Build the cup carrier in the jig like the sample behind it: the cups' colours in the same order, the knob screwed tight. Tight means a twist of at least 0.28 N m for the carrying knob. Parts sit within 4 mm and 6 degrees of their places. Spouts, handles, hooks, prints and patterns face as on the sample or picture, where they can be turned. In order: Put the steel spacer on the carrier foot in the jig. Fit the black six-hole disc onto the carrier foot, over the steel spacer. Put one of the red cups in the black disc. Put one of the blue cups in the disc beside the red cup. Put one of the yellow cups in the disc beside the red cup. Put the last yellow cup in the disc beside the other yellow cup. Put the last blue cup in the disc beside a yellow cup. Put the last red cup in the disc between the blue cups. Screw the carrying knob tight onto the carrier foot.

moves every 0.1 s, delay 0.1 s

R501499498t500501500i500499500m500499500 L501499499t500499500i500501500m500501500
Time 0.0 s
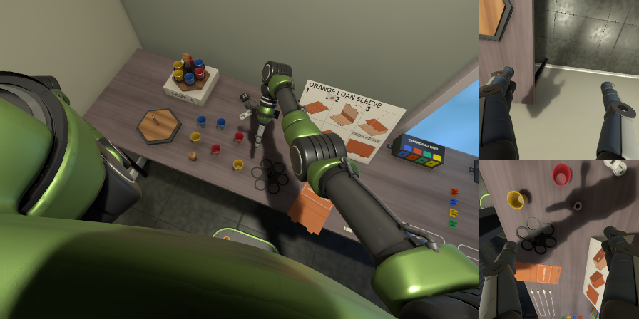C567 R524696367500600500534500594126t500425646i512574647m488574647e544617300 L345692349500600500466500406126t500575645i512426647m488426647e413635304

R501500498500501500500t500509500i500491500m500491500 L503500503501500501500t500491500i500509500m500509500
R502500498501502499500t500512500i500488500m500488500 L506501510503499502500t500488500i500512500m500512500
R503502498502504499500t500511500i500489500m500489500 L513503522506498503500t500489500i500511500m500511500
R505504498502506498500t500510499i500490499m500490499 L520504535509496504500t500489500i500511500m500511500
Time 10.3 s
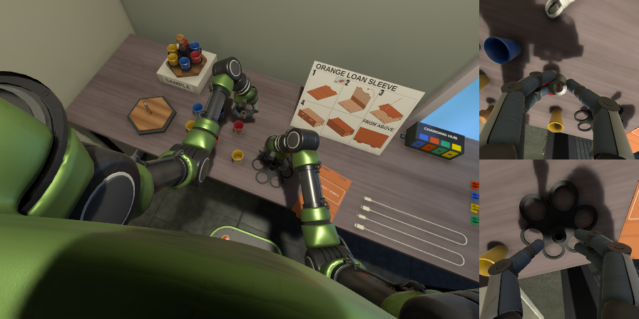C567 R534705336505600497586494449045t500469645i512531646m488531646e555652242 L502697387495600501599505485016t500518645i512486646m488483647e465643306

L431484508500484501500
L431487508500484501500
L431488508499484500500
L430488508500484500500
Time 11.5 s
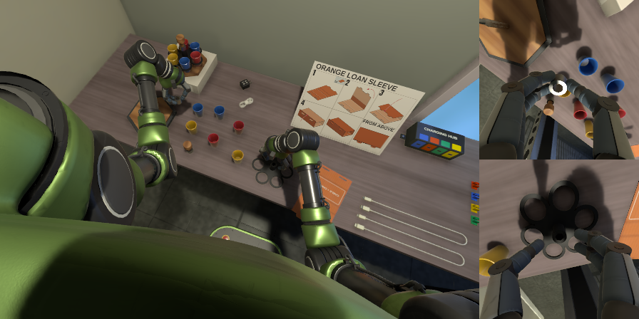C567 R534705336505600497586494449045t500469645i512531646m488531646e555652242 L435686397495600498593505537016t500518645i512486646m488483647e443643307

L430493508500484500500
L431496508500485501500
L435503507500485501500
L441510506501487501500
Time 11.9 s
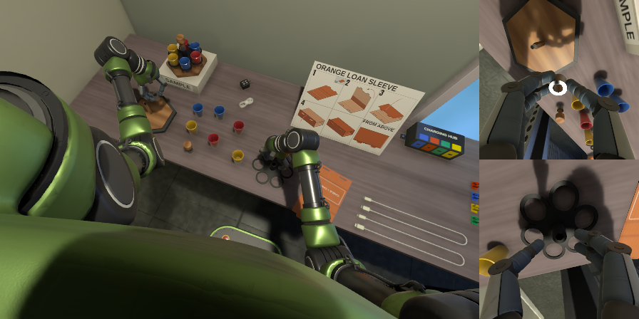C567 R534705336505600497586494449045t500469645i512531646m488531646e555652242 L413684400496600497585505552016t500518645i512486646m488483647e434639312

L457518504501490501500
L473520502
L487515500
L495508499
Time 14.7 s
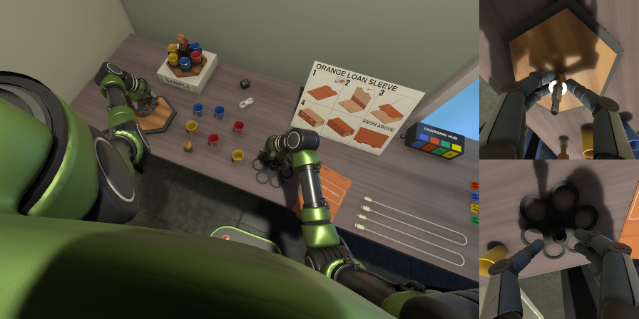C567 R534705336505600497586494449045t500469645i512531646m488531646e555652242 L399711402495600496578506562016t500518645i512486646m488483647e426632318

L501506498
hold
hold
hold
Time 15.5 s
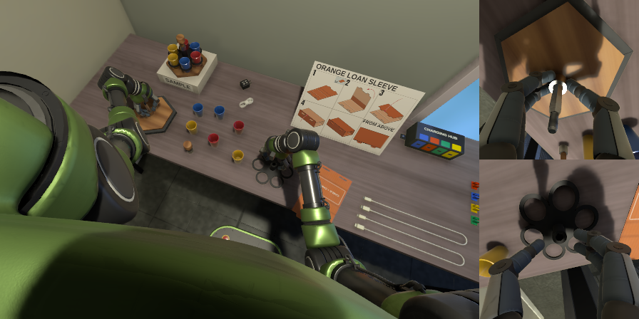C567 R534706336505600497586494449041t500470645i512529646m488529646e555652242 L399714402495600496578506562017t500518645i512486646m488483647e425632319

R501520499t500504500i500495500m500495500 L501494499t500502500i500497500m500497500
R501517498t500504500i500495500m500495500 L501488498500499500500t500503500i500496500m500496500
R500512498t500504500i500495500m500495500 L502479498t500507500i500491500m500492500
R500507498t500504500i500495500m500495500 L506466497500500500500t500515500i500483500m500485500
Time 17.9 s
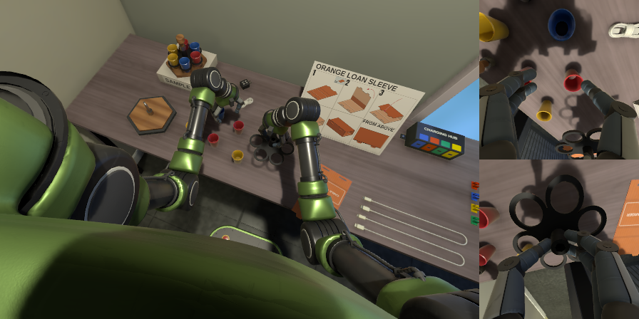C567 R531688350505600497586494449016t500482645i512516646m488514646e553648258 L490695382497600498589504546067t500543645i512459646m488458647e457650291

L526526492
L513519496
hold
hold
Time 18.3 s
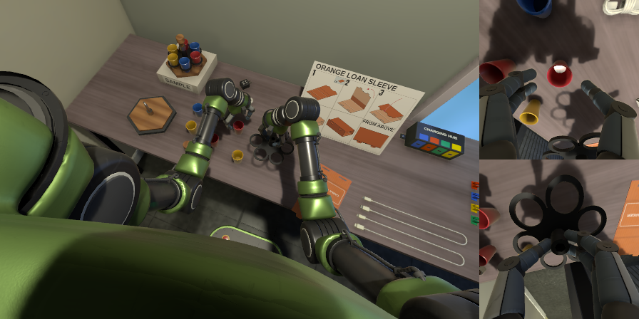C567 R531688351505600497586494449016t500482645i512516646m488514646e552648258 L499702380497600499590503544067t500543645i512459646m488458647e460650290

hold
hold
hold
L499505499t500495500i500505500m500505500
L499511499500500499500
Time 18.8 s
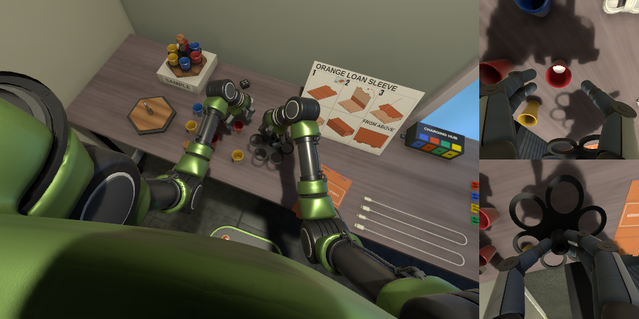C567 R531688351505600497586494449016t500482645i512516646m488514646e553648258 L499703380497600499590503544067t500543645i512459646m488458647e460650289

L499516499t500495500i500505500m500505500
L500517499t500495500i500505500m500505500
L500514499t500495500i500505500m500505500
L500510499t500495500i500505500m500505500
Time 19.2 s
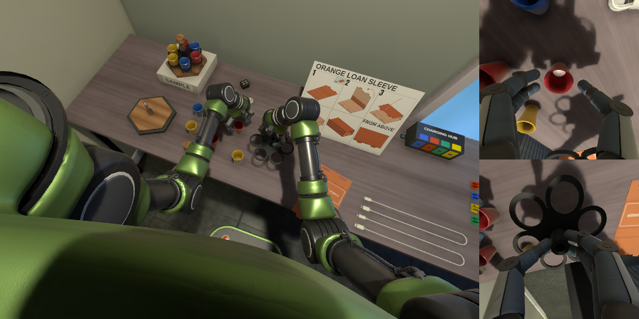C567 R531688350505600497586494449016t500482645i512516646m488514646e553648258 L499708380498600499590502544055t500536646i512465646m488464647e460650289

L500505499500500500500t500495500i500505500m500505500
Lt500495500i500505500m500505500
Lt500495500i500505500m500506500
Lt500495500i500505500m500506500
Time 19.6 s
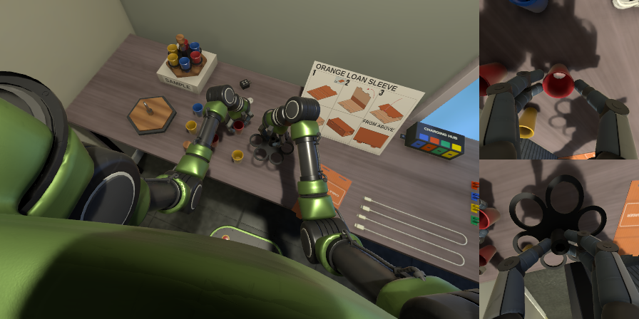C567 R531688350505600497586494449016t500482645i512516646m488514646e553648258 L499710380498600499590502544043t500531646i512470646m488470647e460650289

Lt500495500i500505500m500506500
Lt500500499i500505500m500501500
Lt500496499i500502500m500503499
L500498499t500492498i500504499m500506498
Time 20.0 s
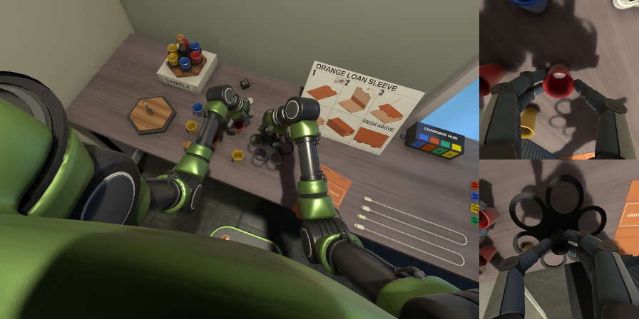C567 R531688350505600497586494449016t500482645i512516646m488514646e553648258 L499710380498600499590502544039t500529646i512474647m488473647e460650290

L501491500t500488497i500506498m500508498
L503481502500501500500
L510469510500503500500i500507498m500509498
L518460519500506500500i500508498
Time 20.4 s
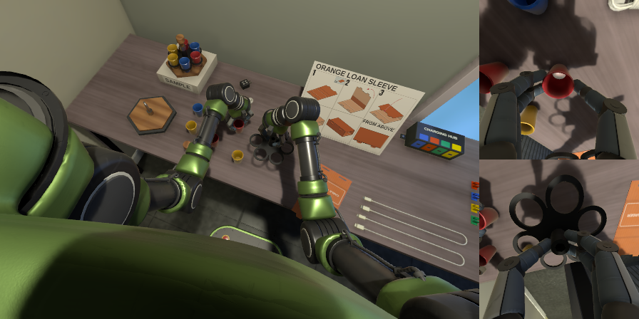C567 R531688350505600497586494449016t500482645i512516646m488514646e553648258 L500707380498600499590502543037t500527645i512473646m488473647e460650290

L526455529500509500500
L533455537500511500500
L537459542500512500500
L537465542500511500500
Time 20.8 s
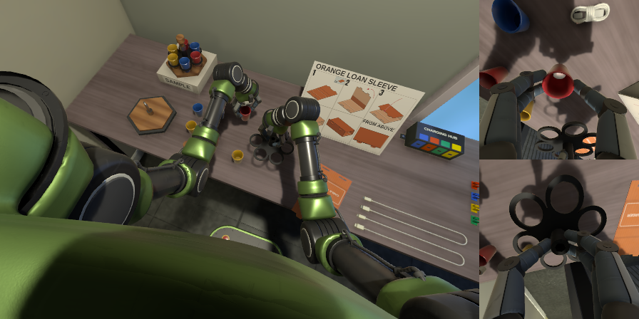C567 R531688351505600497586494449016t500482645i512516646m488514646e553648258 L508694390498600499594502535037t500527645i512473646m488473647e464646300

L530479534500509500500
L522493523500507500500
L512500512
L506501505
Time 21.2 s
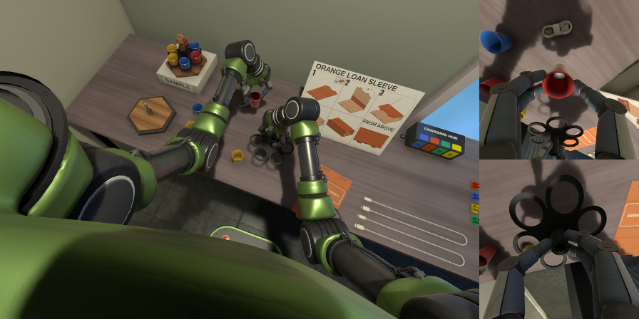C567 R531688350505600497586494449016t500482645i512516646m488514646e552648258 L517688400498600499597503525037t500527645i512473646m488473647e471637314

hold
hold
hold
hold
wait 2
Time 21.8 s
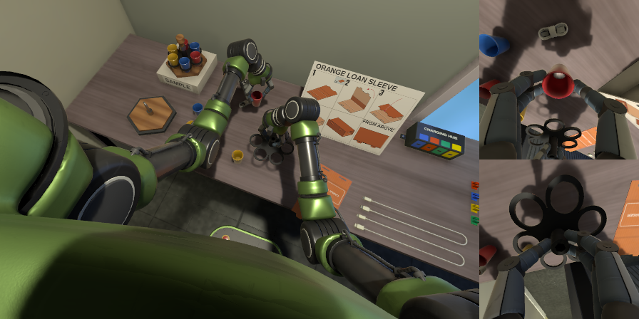C567 R531688350505600497586494449016t500482645i512516646m488514646e552648258 L518688402498600499597502524037t500527645i512473646m488473647e472635317

L499500499
hold
hold
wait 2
B500502500
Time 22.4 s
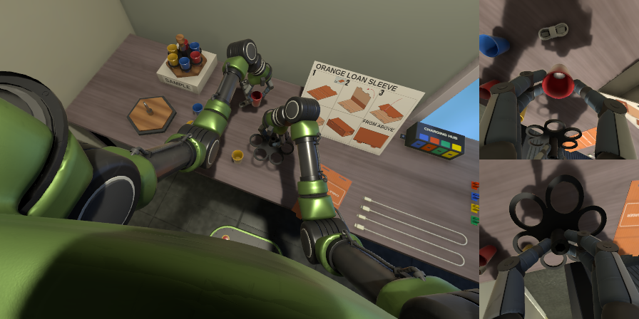C567 R531688350505600497586494449016t500482645i512516646m488514646e552648258 L518689402498600499597502524037t500527645i512473646m488473647e472635316

B499507500
B497514500
B495522500
B494529500
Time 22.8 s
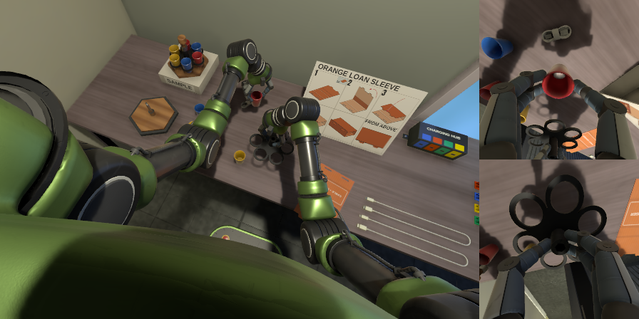C567 R530688350505600497586495449016t500482645i512516646m488514646e552648258 L517688402497600499597503524037t500527645i512473646m488473647e471635316

B493536500
B492542500
B491547499
L499499499 B490552499
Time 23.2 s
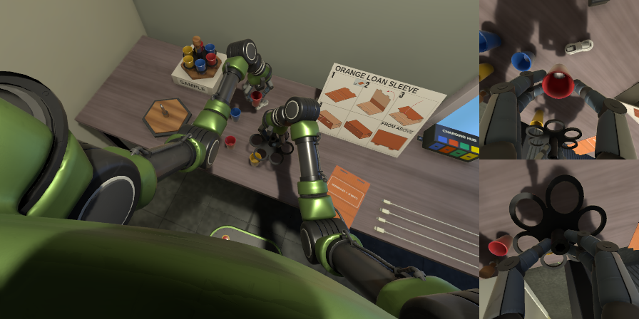C567 R531688350505600497586494449016t500482645i512516646m488514646e555648258 L517688402498600499597503524037t500527645i512473646m488473647e474636316

B489556500
B488560500
B487562500
B487564499
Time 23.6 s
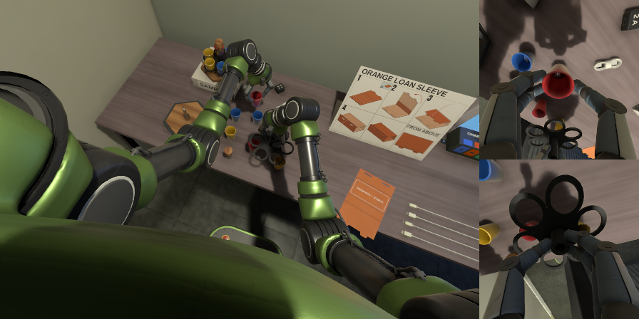C567 R531688350505600497586494449016t500482645i512516646m488514646e555648258 L517688401498600499597503524037t500527645i512473646m488473647e474636316

B487565499
B487566500
B487565500
B488563500
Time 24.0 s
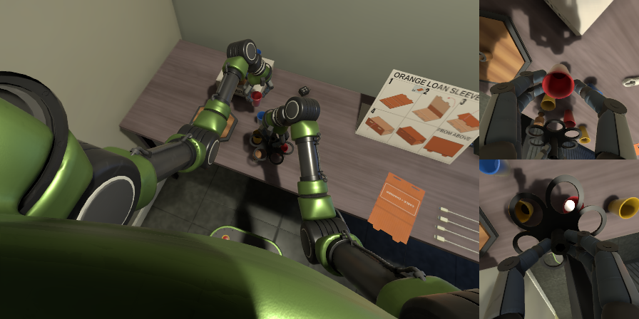C567 R531688350505600497586494449016t500482645i512516646m488514646e556648258 L518689402498600499597502524037t500527645i512473646m488473647e475636316

B489560500
B489557500
B489553499
B490549499
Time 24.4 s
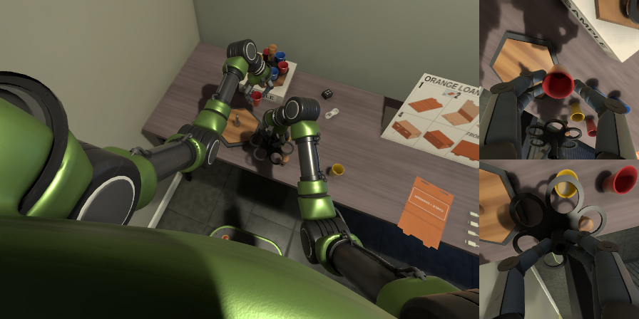C567 R531688350505600497586494449016t500482645i512516646m488514646e556648257 L518689401498600499597502524037t500527645i512473646m488473647e475636316

B491543500
B493537500
B494530500
B495524500
